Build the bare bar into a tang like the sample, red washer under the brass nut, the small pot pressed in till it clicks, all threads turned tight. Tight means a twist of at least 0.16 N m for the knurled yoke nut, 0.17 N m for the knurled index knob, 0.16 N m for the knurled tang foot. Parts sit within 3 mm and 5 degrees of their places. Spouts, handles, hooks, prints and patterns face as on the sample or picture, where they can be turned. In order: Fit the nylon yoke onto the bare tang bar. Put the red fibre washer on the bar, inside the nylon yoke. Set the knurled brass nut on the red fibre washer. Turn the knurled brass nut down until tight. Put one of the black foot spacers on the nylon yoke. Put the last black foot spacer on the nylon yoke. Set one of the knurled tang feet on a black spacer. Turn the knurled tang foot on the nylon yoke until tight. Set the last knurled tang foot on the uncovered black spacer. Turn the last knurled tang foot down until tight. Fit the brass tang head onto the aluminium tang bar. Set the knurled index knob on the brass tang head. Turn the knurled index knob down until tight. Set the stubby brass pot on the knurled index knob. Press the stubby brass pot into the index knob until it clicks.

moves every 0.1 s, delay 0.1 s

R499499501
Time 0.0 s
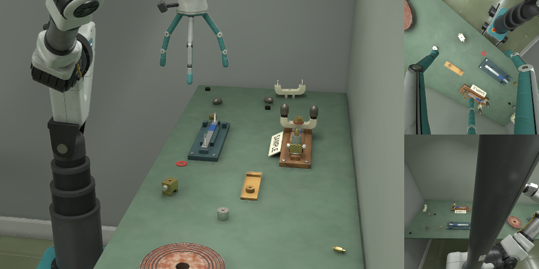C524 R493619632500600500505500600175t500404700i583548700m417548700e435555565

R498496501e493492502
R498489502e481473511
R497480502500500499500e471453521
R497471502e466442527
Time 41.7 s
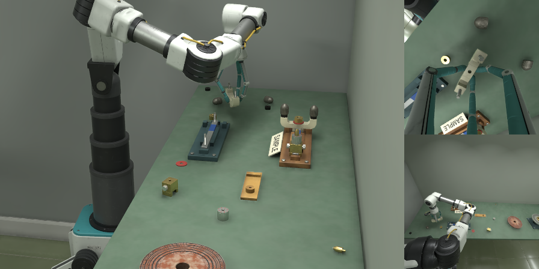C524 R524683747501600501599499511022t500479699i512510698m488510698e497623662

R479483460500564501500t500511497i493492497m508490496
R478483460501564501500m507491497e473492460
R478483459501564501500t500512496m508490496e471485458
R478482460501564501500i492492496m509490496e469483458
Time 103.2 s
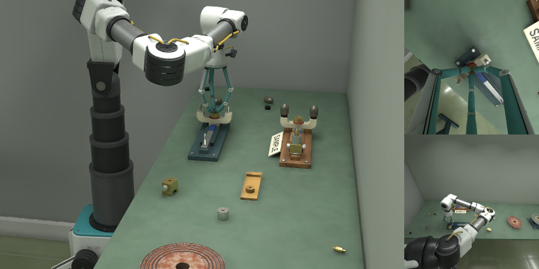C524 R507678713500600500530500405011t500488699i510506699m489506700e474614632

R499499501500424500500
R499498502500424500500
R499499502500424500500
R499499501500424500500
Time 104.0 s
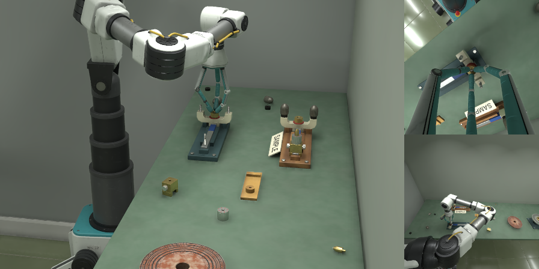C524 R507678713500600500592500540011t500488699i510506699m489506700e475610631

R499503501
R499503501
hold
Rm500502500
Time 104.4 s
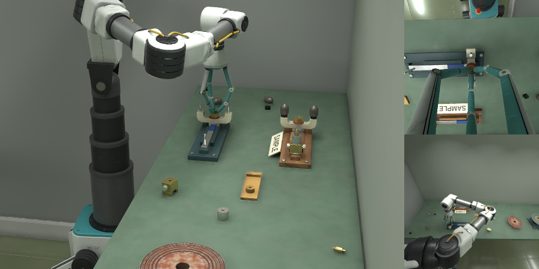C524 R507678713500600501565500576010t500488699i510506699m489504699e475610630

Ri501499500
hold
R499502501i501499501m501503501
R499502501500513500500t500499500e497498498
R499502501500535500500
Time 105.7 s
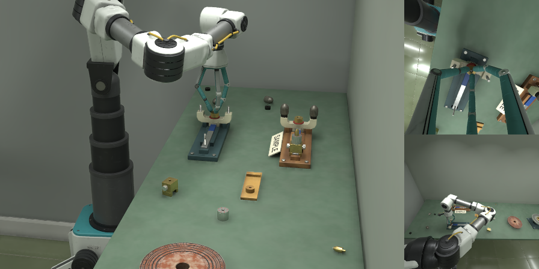C524 R507679713500600501591500459011t500488699i511504699m491507699e474612631

R498503501500577500500i500503501
R498503501500577500500i500504501m498499501
R498503501500578501500
R498503501500578501500
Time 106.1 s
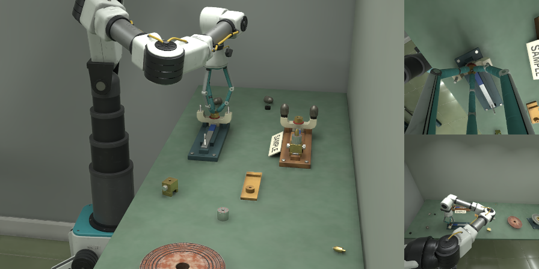C524 R507679713501600500531500405011t500488699i511505699m491507699e474614631

R498503501500578501500i499503501
R498503501500577500500
R498503501500577500500m497499501
R498503501500577500500m497499501
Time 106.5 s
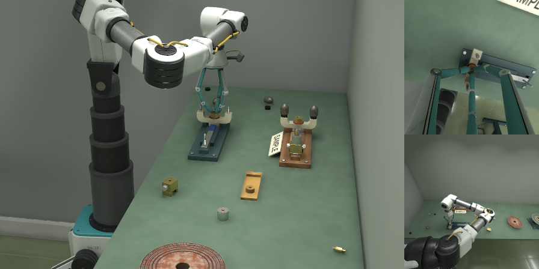C524 R508679713500600500450500413011t500488699i511506699m491507699e474617632

R498503501500577501500m496498502e496507499
R498503501500578501500
R499503502500578501500i500505502
R499503502500578500500m494497502
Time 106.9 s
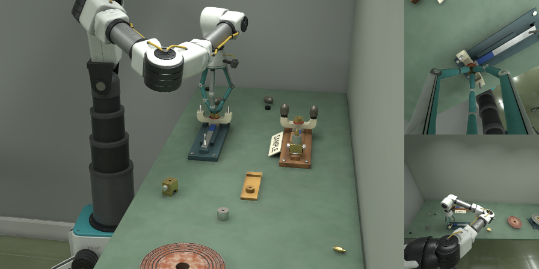C524 R507679712500600500401500488009t500488699i509505699m492507699e473620632

R499503502500577500500i501505502
R499503502500577500500m493497502
R500503502500577500500i502506501m492496501
R499503502500578500500m493498501
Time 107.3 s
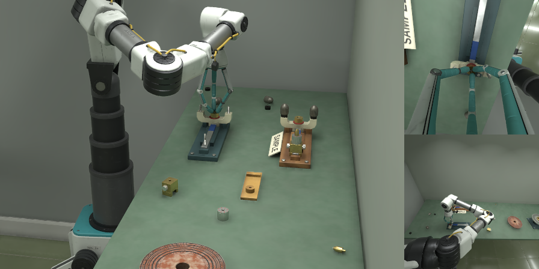C524 R507679713500600500425499566009t500488699i510504700m491506700e473623633

R500503502500578500500i502507501
R499503501500578500500m494498502
R500503501500565500500t500501500i502506502
R499503500499543500500i499498500m498499501
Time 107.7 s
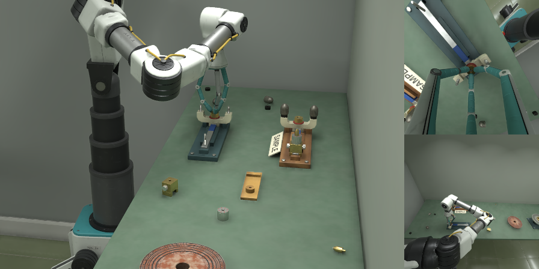C524 R507679713500600501488499599013t500487699i510509700m490505699e472626634

Rt500505498i493492496m505496498
Rt500509497i488489494m510493496
Rt500508497i491493496m508493497
Rt500510497i488491495m509493497
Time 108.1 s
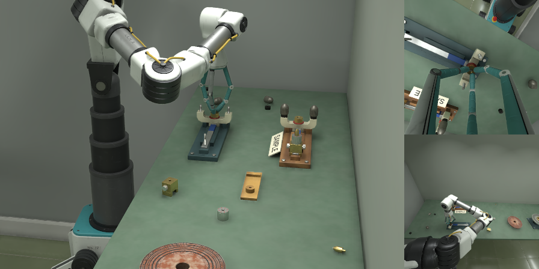C524 R507679713500600500524500597009t500487699i509508699m494506698e472627634

R499501501i489490496m503498499
R499499501500500500500t500507498i491491496m500499500
R499496501500498500500t500506498i492492497m498501501
R499494501500488500500t500502499i497494498m494503502
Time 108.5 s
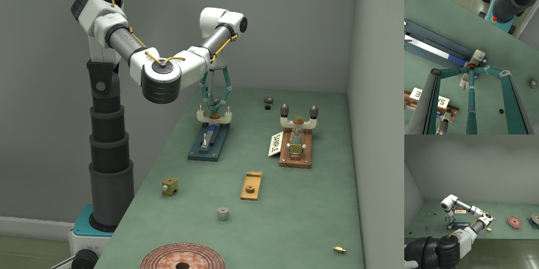C524 R507679713500600500524500597003t500489699i508509699m501500695e472627634

R499492501500476500500t500495500i505499500m487507503
R499494501500463500500t500489501i511504501m484510503e500489496
R499496501500454500500t500490501i511506501m487508502e501482493
R499498501500449500500t500495501i506503501e501478492
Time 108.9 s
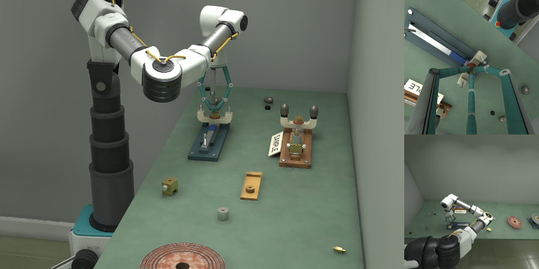C524 R507677713500600501504499600016t500484699i512507699m488506698e472626634

R499499501500448500500
R499499501500447500500
R499499501500447500500
R499499501500447500500
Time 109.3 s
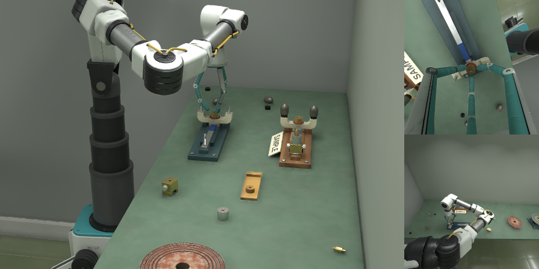C524 R507677713499600500450499586030t500479700i518510700m481511699e473620633

R499499502500447500500
R499499502500447500500
R499499502500446499500e499491497
R499499501500446499500
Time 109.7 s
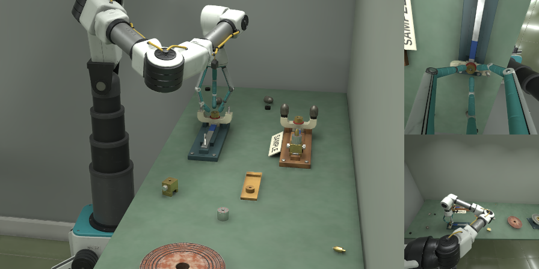C524 R507677713499600500410499544030t500479700i518510700m481511699e474619632

R499499501500446499500
R499499501500447500500
R499499501500448500500
R499499501500455500500
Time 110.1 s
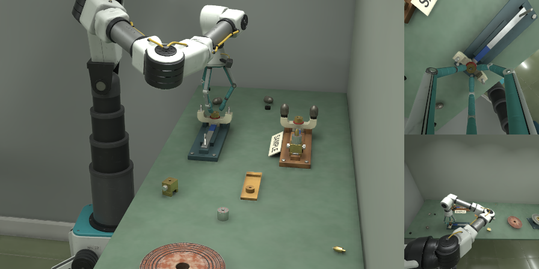C524 R507677713500600500401500486030t500479700i518510700m481511699e474616632

R499499501500465500500
R499499501500478500500
hold
hold
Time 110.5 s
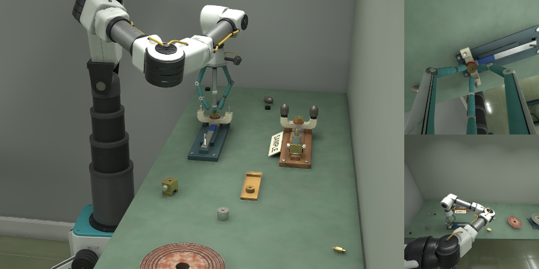C524 R507677713500600500416500446030t500479700i518510700m481511699e474615632

hold
hold
R499501501
R499503501
R500507501
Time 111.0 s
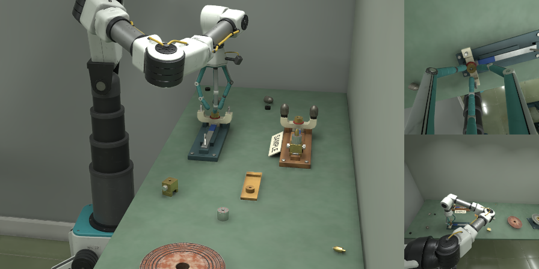C524 R507677713500600500418500443030t500479700i518510700m481511699e474615632

R500510501500499499500
R501510501
R500508501
hold
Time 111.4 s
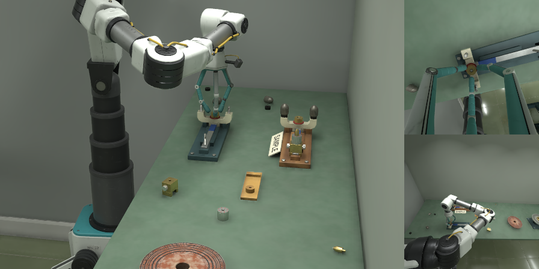C524 R507680713500600500418500443030t500479700i518510700m481511699e473617632

hold
hold
Rt500503500i497499500m502499500
Rt500505500i496498500m504498500
Rt500505500i496498500
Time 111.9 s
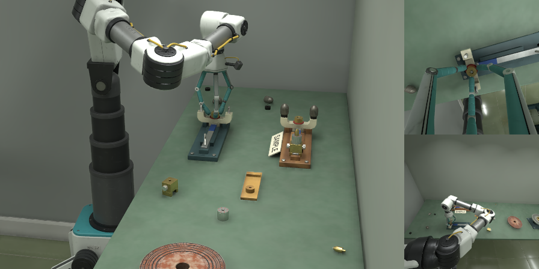C524 R508682713500600500418500443027t500480700i517510700m482510699e473617631

Rt500501500i499499500m501500500
Rt500508497i490494496m509495497
Rt500514494i482489492m516490493
Rt500516494i481488492m518489493
Ri481488492m517489493
Rt500518494i477486490m521487491
Rt500519493i476485489m522486490
Rt500520493m522485490
Ri475485489
Ri475484488m523485489
R499498502499503500500t500521492i474484488m523484489
R499498502500508500500m524484489
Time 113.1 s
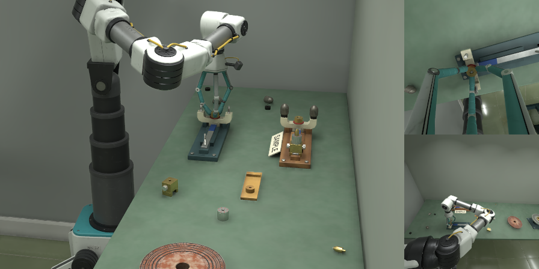C524 R508682713500600500418500443019t500484698i513508699m487509698e473617631

R499498502500513500500i474483487
R500498501500516500500t500523491i471482486m526482487
R499498501500517500500i470482485m525481487
R499498501500517500500
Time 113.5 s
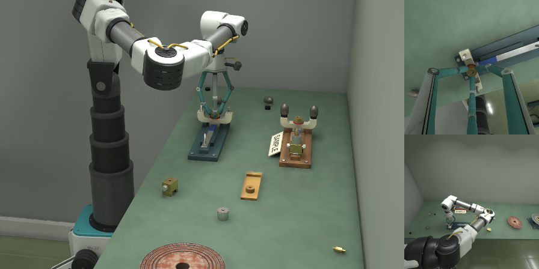C524 R508682713500600500412500452018t500484698i514507699m488509698e473618632

R499498501500518500500i469483485m524480487
R499498501500518500500
R499498501500517500500
R499498501500514500500
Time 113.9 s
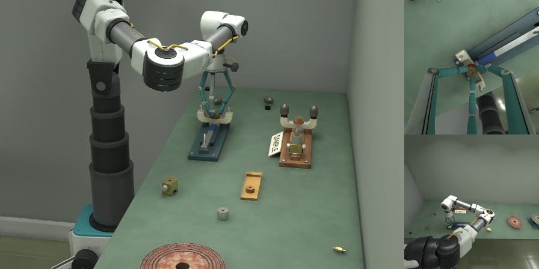C524 R508682713500600500405500469018t500484698i514507699m488509698e473618632

R499498501500512500500t500524491i468484485m524478487
R499498501500511500500
R499498501500511500500
R499498500500511500500
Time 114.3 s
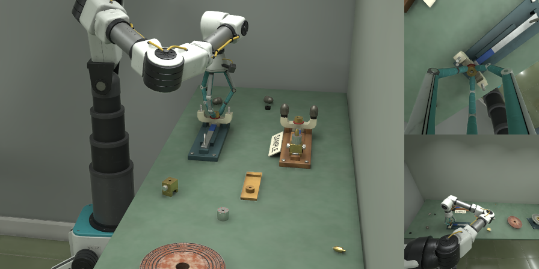C524 R508682713500600500401500483018t500484698i515507699m488509698e473619632

R499499500500509500500i467486485m524480487
R499499500499506500500
Rt500523491i467487485m523479487
R499498501
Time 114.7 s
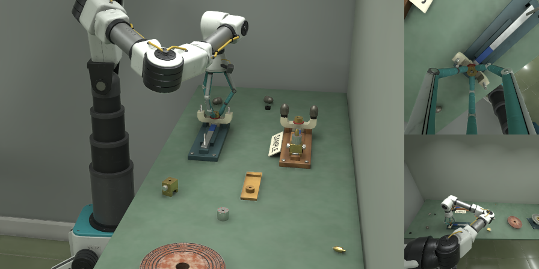C524 R508682713500600500400500493018t500484698i515506699m488508698e473619632

R499498501500501500500
hold
R499498501500500500500t501524491i466487484
R499498501500495500500
R499498501500491500500t500518494i473490489m518484491
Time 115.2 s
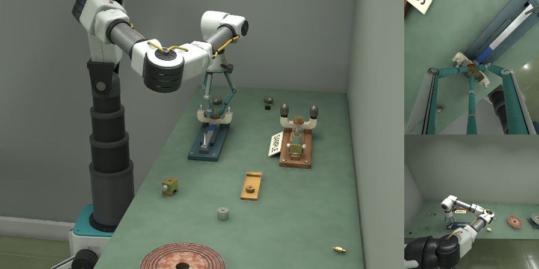C524 R508682713500600500400500494018t500484698i515507699m488508698e473619632

R499498501500491500500t500506498i491496497m506494497
Rt500499500i501500500m500501500
Rt500499500i501500500m500501500
Rt500498500i502500500m499500500
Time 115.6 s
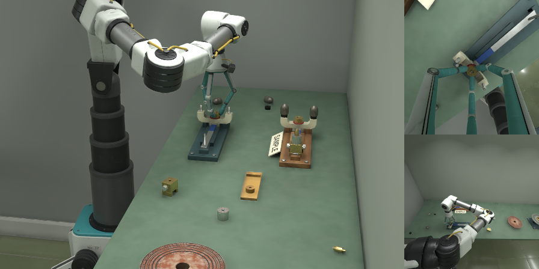C524 R508682713500600500401500485021t500483699i516508699m487509698e473619632

Ri501500500m499500500
Rt500499500i501500500m499500500
R499499501
R499499501500499499500
R499499501500497499500i501501500m499500500
R499499501500494500500t500499500m498500500e498495497
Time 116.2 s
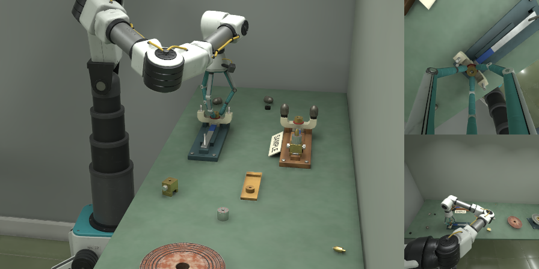C524 R508681713500600500401500485025t500481699i518508699m485510699e473619632

R499499501500489500500
R499499501500484500500t500498500i500502500m498501500
R499499501500480500500t500499501m498501501
R499499501500479500500t500499501
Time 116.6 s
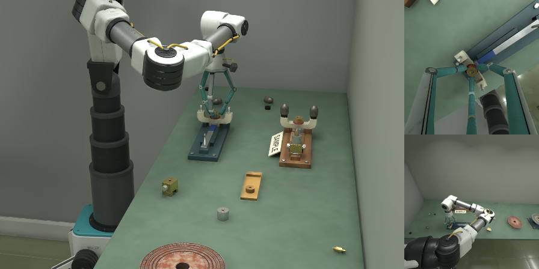C524 R508682713500600500404500472028t500479699i519510699m483510699e473618632

R499499501500479500500
R499499501500479500500
R499499501500482500500
R499499501500486500500
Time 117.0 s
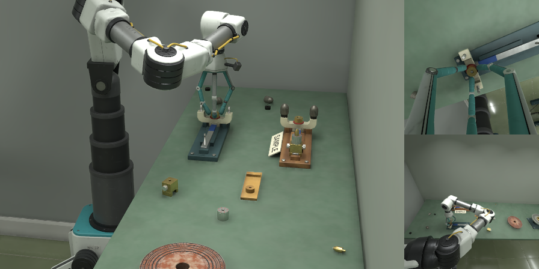C524 R508682713500600500413500451030t500479700i519511699m482511700e473617632

hold
hold
hold
Rt500503500i498499500m503498500
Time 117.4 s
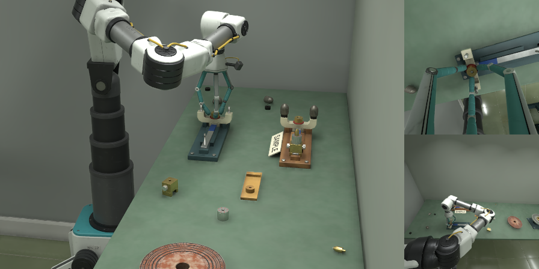C524 R508682713500600500418500443030t500479700i519511699m482511700e473617632

Rt500505500i496498500m505497500
Rt500505500
Rt500501500i499500500m501499500
Rt500508497i490494496m509494496
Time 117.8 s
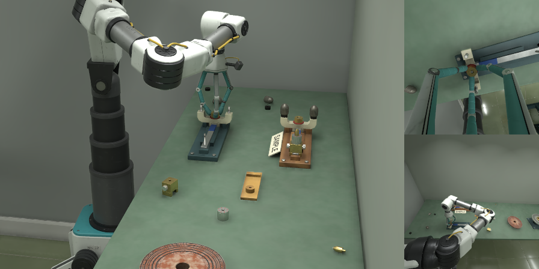C524 R508682713500600500418500443023t500482700i517510700m485509700e473617632

Rt500514495i482490493m517490493
Rt500515494i481489492m518490492
Rt500514495i482490493
Rm518489492
Rt500515495i480489492m520488491
Rm521488491
Ri479488492
hold
R499498501499502500500
R499498502499508500500i480489492
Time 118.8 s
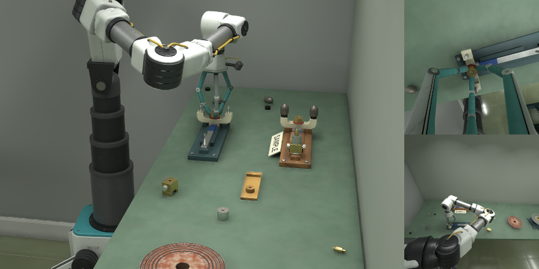C524 R508682713500600500418500443019t500484698i515508699m487508699e473617632

R499498502500513500500
R499498501500516499500
R499498501500517499500i479491492m519487492
R499498501500517500500
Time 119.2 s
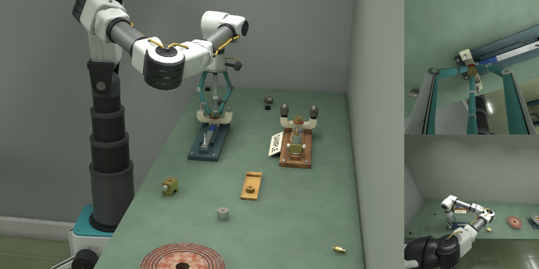C524 R508682713500600500412500452019t500484698i516507699m488509699e474617632

R499498501500517500500t500517494i474491490m520484490
R499498501500517500500t500519493i471491488m522482489
R499498501500516500500t500521492i467491487m523479487
R499498501500512500500i467493487m522479488
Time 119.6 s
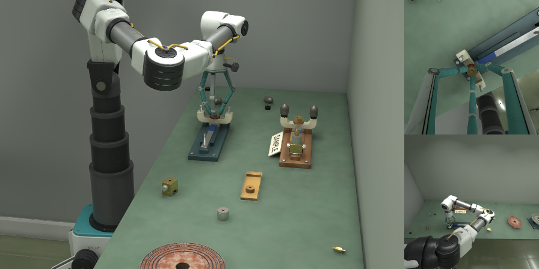C524 R508682713500600500405500469019t500485698i517505699m490510698e473618632

R499498501500509500500i466494487m521478488
R499498501500507500500t500520493i466495487
R499498501500506500500m520477488
R499498501500506500500
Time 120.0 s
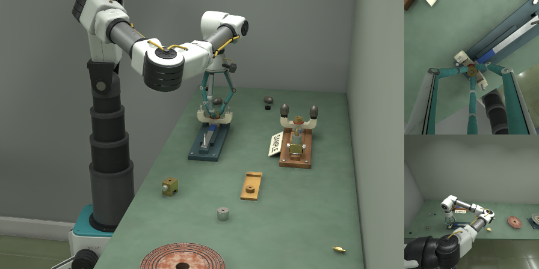C524 R508682713500600500402500480019t500485698i517505699m490510698e473618632

R499498501500506500500
R499498501500506500500i466493487m520476488
R499498501500506500500
R499498501500506499500i465494486m519475487
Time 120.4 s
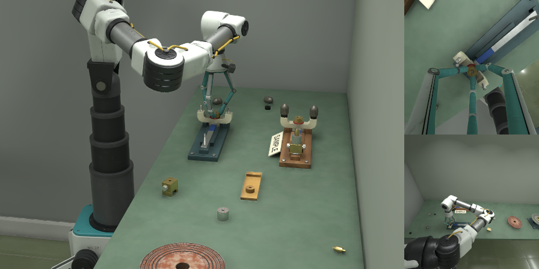C524 R508682713500600500401500486019t500485698i516507699m490510698e473619632

R499498501500506499500
R499498501500506500500
R499498501500505500500m519474488
hold
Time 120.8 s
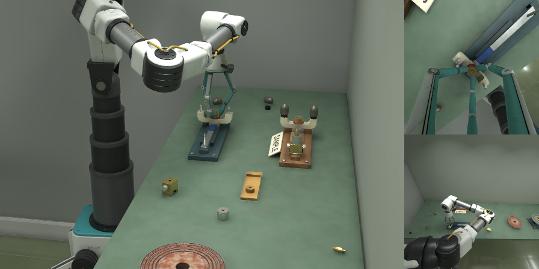C524 R508682713500600500400500491018t500485698i516507699m490510698e473619632

Rt501521492i464495485m519473487
hold
Rt501520493i464495486m518472488
Rt501521492i464495485m519472487
